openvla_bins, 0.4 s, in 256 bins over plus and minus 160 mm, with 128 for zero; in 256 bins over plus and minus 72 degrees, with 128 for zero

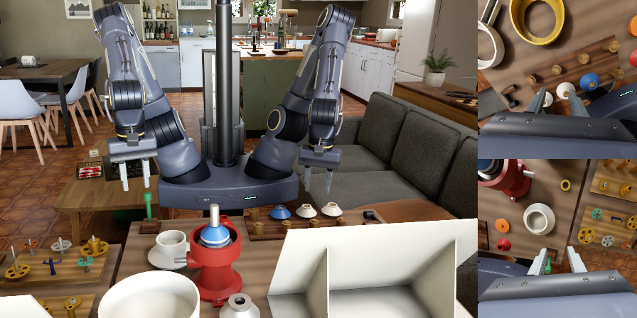R -257 62 981, 0 93 36, -92 14 -36, 40. L 225 84 1131, -1 93 36, -94 -13 32, 45. Base. Camera 614, 0 -93 -36

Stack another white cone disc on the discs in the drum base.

128 128 128 128 128 128 94 172 139 176 128 129 129 104 128 128 128
